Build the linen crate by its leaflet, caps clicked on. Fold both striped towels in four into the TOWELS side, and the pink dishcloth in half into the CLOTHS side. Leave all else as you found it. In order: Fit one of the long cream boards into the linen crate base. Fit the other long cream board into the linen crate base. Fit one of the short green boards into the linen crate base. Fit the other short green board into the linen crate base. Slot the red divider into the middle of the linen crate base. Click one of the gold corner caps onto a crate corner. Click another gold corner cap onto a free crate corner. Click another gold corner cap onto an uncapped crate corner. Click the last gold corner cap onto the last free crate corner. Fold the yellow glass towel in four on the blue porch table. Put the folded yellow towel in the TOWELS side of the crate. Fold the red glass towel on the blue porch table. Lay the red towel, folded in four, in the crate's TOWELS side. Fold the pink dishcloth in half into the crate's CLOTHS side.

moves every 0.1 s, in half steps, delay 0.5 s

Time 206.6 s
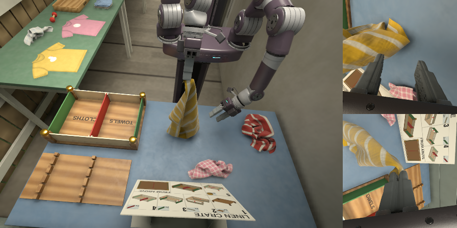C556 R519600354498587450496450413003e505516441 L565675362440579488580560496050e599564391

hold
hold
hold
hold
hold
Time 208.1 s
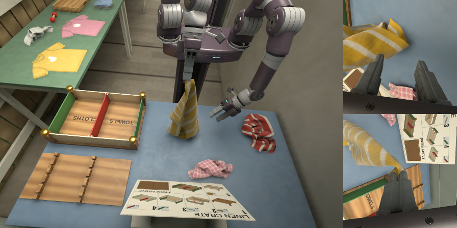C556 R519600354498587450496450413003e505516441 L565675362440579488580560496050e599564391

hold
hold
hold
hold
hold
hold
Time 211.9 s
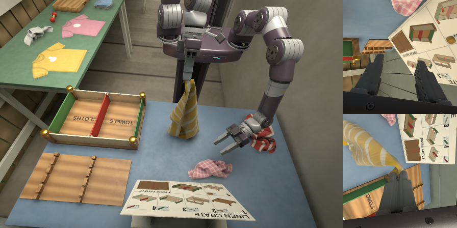C556 R519600354498587450496450413003e505516441 L560669321418546467525477406050e604583375

L501494528510514505500
hold
L498498504501502502500
hold
hold
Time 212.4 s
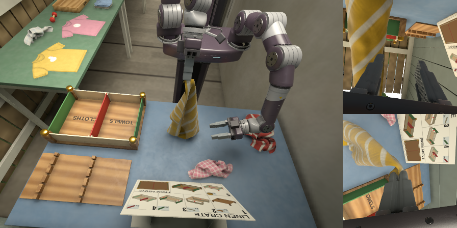C556 R519600354498587450496450413003e505516441 L556666338406535501498498400050e606587374

R498496501
R499484498494500500500
R498468494489500499500
R496452493484500500500
R495438488479500500500
R495434486477500501500e491490529 L500498503
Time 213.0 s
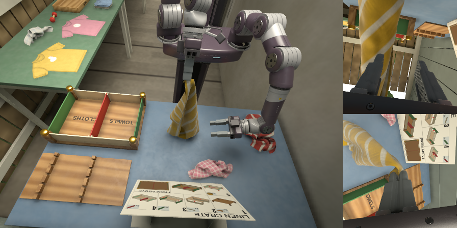C556 R519600354498587450496450413003e505516441 L556666340406534505495500400050e606588373

R494434487477500501500
R495432488476500503500
R495434491477500501500
R495434491476500500500
R493432492476502500500
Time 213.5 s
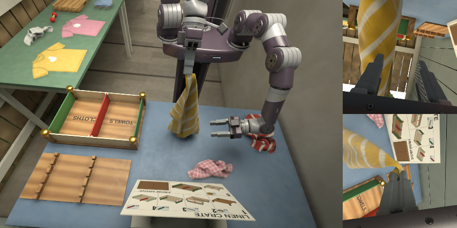C556 R518589351498579439496439421003e503515448 L556666340406534505495500400050e606588373

R493432495477502501500
R495436497479500503500
R497448497483500502500
R499464498487500501500
R498482501
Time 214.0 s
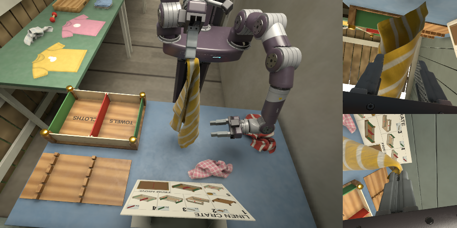C556 R517571348497563423497423437003e500515457 L556666340406534505495500400050e606588373

R498494501497500500500
hold
R500498503
hold
hold
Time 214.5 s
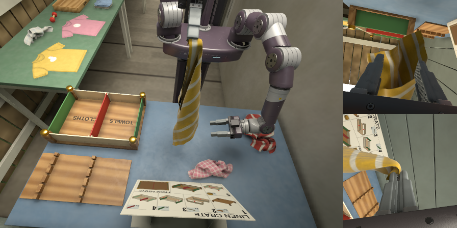C556 R516557346496551414498414449003e499515461 L556666340406534505495500400050e606588373

hold
hold
hold
hold
hold
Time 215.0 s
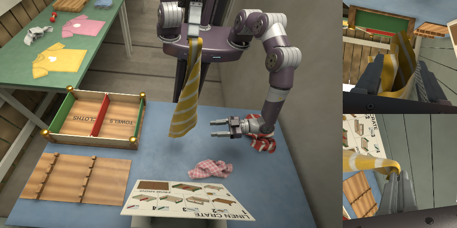C556 R516557346496550414498414450003e499515461 L556666340406534505495500400050e606588373

hold
hold
hold
hold
hold
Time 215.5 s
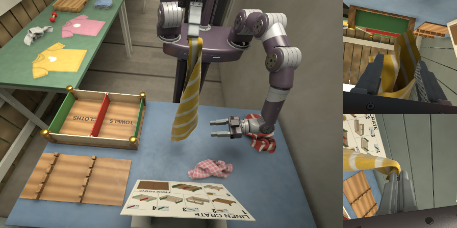C556 R516557346496550414498414450003e499515461 L556666340406534505495500400050e606588373

hold
hold
hold
hold
hold
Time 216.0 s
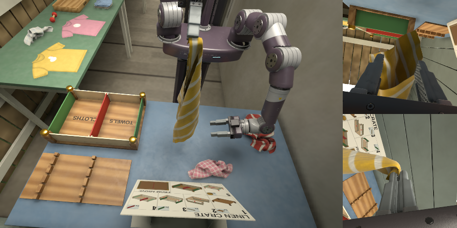C556 R516557346496550414498414450003e499515461 L556666340406534505495500400050e606588373

hold
hold
hold
hold
hold
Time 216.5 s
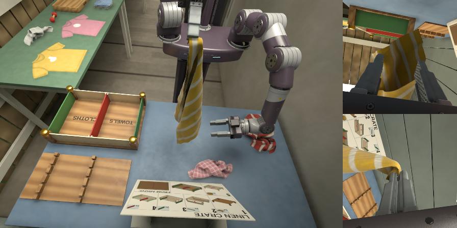C556 R516557346496550414498414450003e499515461 L556666340406534505495500400050e606588373

hold
hold
hold
hold
hold
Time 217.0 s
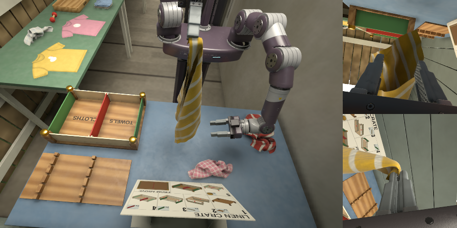C556 R516557346496550414498414450003e499515461 L556666340406534505495500400050e606588373

hold
hold
hold
hold
hold
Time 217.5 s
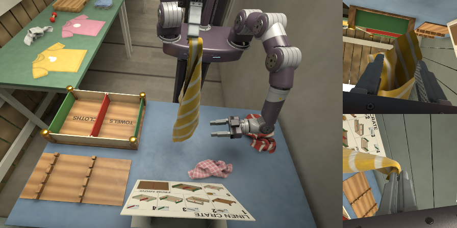C556 R516557346496550414498414450003e499515461 L556666340406534505495500400050e606588373

hold
hold
hold
hold
hold
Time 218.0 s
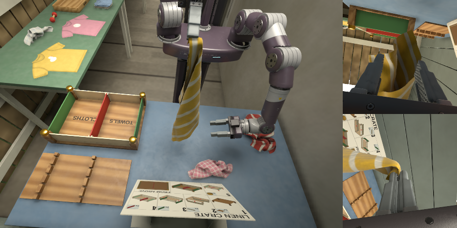C556 R516557346496550414498414450003e499515461 L556666340406534505495500400050e606588373

hold
hold
hold
hold
hold
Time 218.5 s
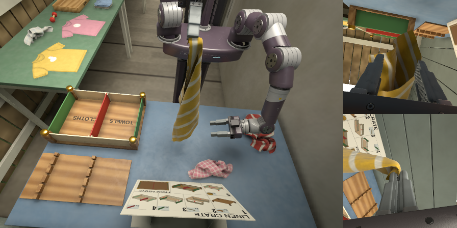C556 R516557346496550414498414450003e499515461 L556666340406534505495500400050e606588373

hold
hold
hold
hold
hold
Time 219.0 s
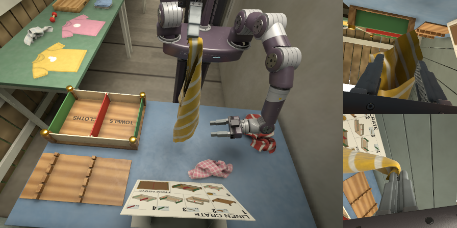C556 R516557346496550414498414450003e499515461 L556666340406534505495500400050e606588373

hold
hold
hold
hold
hold
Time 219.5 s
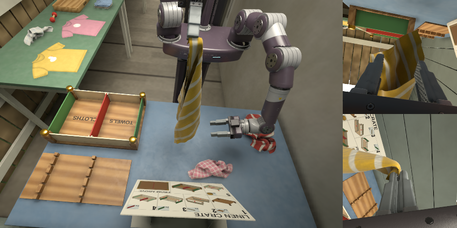C556 R516557346496550414498414450003e499515461 L556666340406534505495500400050e606588373

hold
hold
hold
hold
hold
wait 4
